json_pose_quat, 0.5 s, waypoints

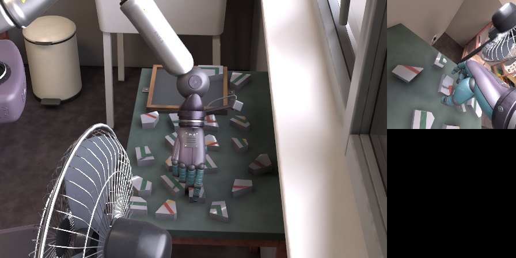R 520 -289 37, 0 -1 -100, -28 -96 1, 48, tips 15 3 124, 15 90 125, 6 44 75, -10 40 66, -21 39 60. Base. Camera 235 -1382 1052, 20 77 -60, 97 -24 1
{"arm": {"position": [0.520, -0.289, 0.037], "rotation": [0.007, 0.990, -0.142, 0.000], "gripper": 0.048, "thumb": [0.015, 0.003, 0.124], "index": [0.015, 0.090, 0.125], "middle": [0.006, 0.044, 0.075], "ring": [-0.010, 0.040, 0.066], "little": [-0.021, 0.039, 0.060]}, "base": [0.000, 0.000, 0.000]}

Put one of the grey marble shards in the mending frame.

{"arm": {"position": [0.520, -0.288, 0.010]}}
